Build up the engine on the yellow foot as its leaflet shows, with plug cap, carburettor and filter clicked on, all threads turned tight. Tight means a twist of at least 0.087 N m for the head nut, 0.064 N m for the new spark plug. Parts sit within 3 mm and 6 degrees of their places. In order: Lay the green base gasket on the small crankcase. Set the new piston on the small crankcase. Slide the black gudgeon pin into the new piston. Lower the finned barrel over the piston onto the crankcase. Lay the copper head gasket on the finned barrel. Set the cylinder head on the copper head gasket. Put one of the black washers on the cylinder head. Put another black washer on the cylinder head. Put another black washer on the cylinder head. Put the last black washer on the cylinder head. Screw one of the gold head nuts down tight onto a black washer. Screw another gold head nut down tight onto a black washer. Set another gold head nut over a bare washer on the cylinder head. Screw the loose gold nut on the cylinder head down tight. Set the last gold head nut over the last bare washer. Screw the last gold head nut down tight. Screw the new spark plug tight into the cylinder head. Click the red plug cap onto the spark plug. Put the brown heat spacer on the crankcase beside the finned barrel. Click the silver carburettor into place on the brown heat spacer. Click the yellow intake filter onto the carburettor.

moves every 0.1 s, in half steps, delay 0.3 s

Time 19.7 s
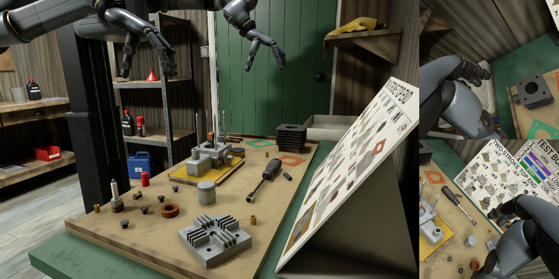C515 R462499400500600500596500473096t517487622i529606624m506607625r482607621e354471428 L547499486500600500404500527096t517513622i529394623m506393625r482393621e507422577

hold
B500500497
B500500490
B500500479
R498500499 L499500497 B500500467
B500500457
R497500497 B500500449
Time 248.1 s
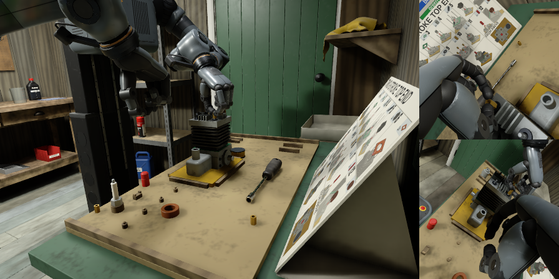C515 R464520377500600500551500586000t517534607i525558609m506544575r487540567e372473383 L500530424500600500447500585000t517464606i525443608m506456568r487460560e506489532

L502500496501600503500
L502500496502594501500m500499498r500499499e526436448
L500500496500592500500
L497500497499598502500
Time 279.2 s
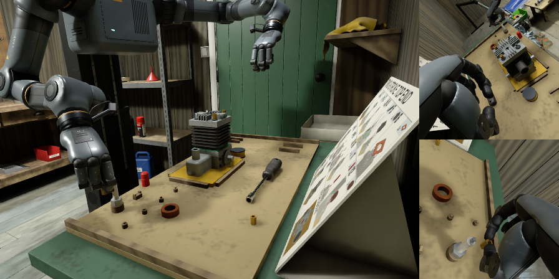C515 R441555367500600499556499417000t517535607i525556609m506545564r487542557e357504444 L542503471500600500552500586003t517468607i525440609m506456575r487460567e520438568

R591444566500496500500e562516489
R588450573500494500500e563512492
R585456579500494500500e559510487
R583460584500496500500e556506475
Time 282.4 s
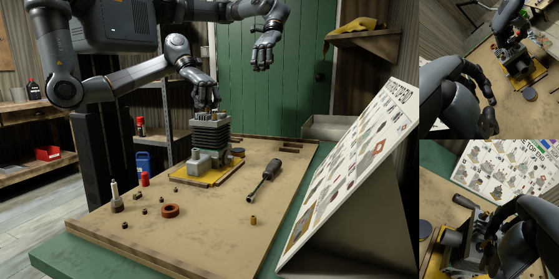C515 R494530441501600494566495425000t517535607i525556609m506545564r486542557e397510430 L542503471500600500552500586003t517468607i525440609m506456575r487460567e520438568

Rt500501499i500498499
Rt500499500i500501500
Rt500498500
Rt500498500i500502500
Rt500498500i500502500
Ri500502500
Rt501500500i500502500m500499502r500499502
Rt500501500m500500506r500499505 L498500499500498500500
R499494497m500500506r500499505 L488506492500488500500
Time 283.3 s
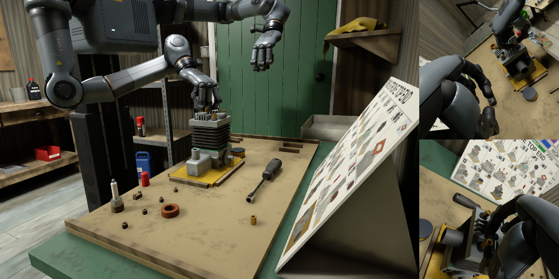C515 R494531441501600494566495425003t517532607i525558609m506545564r486542557e397510430 L542503471500600500552500586003t517468607i525440609m506456575r487460567e520438568

R498486490500494500500t500503501i500497500m500500509r500499508 L475514487500476500500
R495478473500482500500t500502500i500498499m500499506r500499505 L458522476501460498500
R492472455499468502500t500501500i500499500r500500504 L444530468501444498500
R489472438501456503500t500501499i500498499m500500501r500500501e464478431 L435530464498440499500
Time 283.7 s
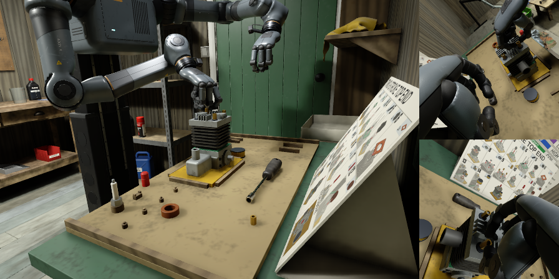C515 R494530441501600495567495426003t517533607i525560609m506544570r487541562e397510430 L540504470500600500546500589003t517468607i525440609m506456575r487460567e520438569

R487476428501450503500t501503498i500496498m500500499r500500499e454470422 L435528464498442499500
R487476423501446503500t500499500i500499500m500500501r500500501e448462421 L435532464498442499500
R487474417501442503500t500502500i500499500m500500499r500500499e447452419 L432534462498438499500
R486472410503436503500t500500501i500502501m500500501r500500501 L429536459498432499500
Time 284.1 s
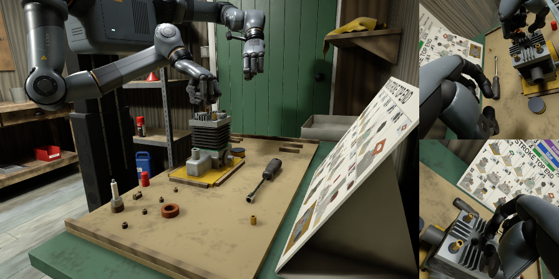C515 R492524431501600495584497446000t517535607i525557608m506544575r487540567e392508420 L529510463500600501509499600003t517468607i525440609m506456575r487460567e518437572

R484470405503432503500i500501501 L424538454498428499500
R482468399504428502500 L421540451499424497500
R482468395504428502500 L424538454499424497500
R485466394502428501500e499424440 L429536459499430497500
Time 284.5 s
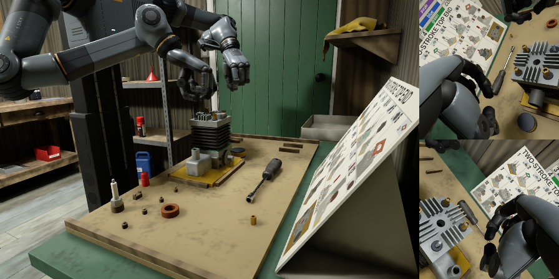C515 R489518413500600496599500488000t518536607i525556608m506544575r487540566e381497402 L514518455499600501462499593003t517468607i525440609m506456575r487460567e518452568

R486466397504428502500e520440452 L443528470501446498500
R485466398503428503500e540452461 L461518480501464498500
R486468401503430503500 L481510489501480498500
R487470408504434502500
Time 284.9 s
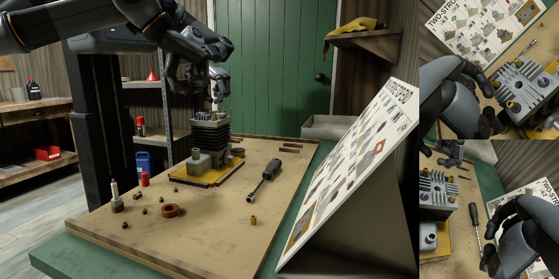C515 R485511391500600497591501541000t518536607i525557609m506544575r487540567e376480387 L499525446499600499421500561003t517468607i525440609m506456575r487460567e514478549

R490478430504448502500
R492486455502466501500
R495494478501482503500
hold
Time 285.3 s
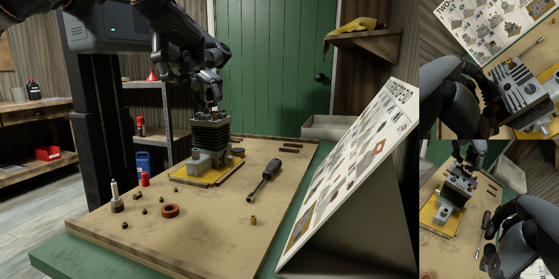C515 R482504369501600500558500582000t518536607i525557609m506544575r487540567e389470378 L495527444500600500414500551003t517468607i525440609m506456575r487460567e510485540

hold
hold
hold
Le479524508
